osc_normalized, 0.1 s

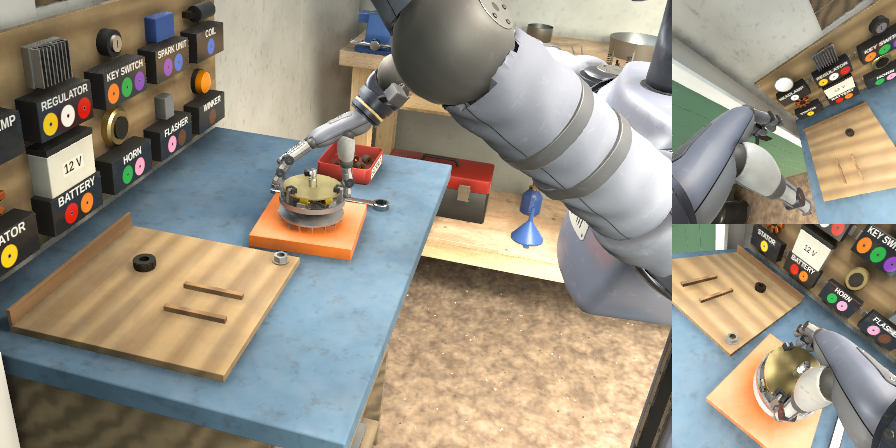R 494 -150 88, -1 24 -97, 98 21 5, 96, tips -1 11 125, 21 128 109, 4 123 121, -15 123 115, -30 124 85. L 579 119 443, 0 0 -100, -100 -9 0, 96, tips 15 12 123, 21 -106 124, 4 -106 125, -13 -107 122, -28 -104 102. Base. Camera 331 877 570, 12 -88 -46, -98 -17 6

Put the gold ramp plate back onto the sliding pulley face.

[-0.001, 0.006, 0.036, 0.000, 0.000, 0.000, -1.00, 0.020, -0.073, -0.019, 0.000, 0.000, 0.000, 0.000, 0.029, -0.037, 0.006, 0.014, -0.018, 0.000, 0.000, 0.000, 0.000, 0.000, 0.000, 0.000, 0.000, 0.000, -1.00, 0.000, 0.000, 0.000, 0.000, 0.000, 0.000, 0.000, 0.000, 0.000, 0.000, 0.000, 0.000, 0.000, 0.000, 0.000, 0.000, 0.000, 0.000]
